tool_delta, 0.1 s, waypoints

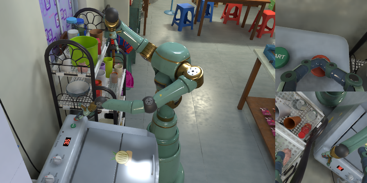R -102 560 1081, 0 100 0, 65 0 -76, 83, tips 0 -50 96, 0 49 97. L -288 898 917, -79 61 -3, -4 0 100, 0, tips 0 2 95, 0 -4 95. Camera 1864, 3 61 79, 100 -5 0

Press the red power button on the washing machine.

R499500500500500500500 L519477489500499500500t500489493i500519489
